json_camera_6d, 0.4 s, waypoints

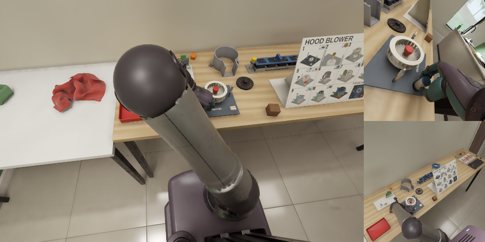R 90 -62 736, 3 54 84, 99 9 -10, 18, tips 12 32 123, 26 65 125, 5 65 125, -10 43 56, -22 41 51. Base. Camera 646, 0 -52 -85
{"arm": {"position": [0.090, -0.062, 0.736], "rotation": [0.133, -0.838, 0.529, 0.991, 0.094, -0.100], "gripper": 0.018, "thumb": [0.012, 0.032, 0.123], "index": [0.026, 0.065, 0.125], "middle": [0.005, 0.065, 0.125], "ring": [-0.010, 0.043, 0.056], "little": [-0.022, 0.041, 0.051]}, "base": [0.000, 0.000, 0.000]}

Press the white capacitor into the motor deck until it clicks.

{"arm": {"position": [0.089, -0.054, 0.746], "rotation": [0.134, -0.838, 0.529, 0.990, 0.092, -0.107], "gripper": 0.002, "thumb": [0.018, 0.061, 0.111], "index": [0.021, 0.047, 0.119], "middle": [0.005, 0.048, 0.118], "ring": [-0.010, 0.043, 0.056], "little": [-0.021, 0.041, 0.051]}, "base": [-0.001, 0.001, 0.000]}
